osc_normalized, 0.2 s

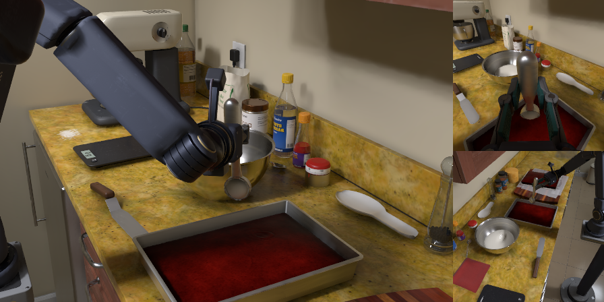R 525 -74 275, 64 74 -21, 76 -65 6, 26. Camera 151 -779 563, 43 82 -37, 89 -46 1

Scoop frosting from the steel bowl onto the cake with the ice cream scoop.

[-0.046, -0.148, -0.057, 0.218, -0.089, -0.054, 1.00]
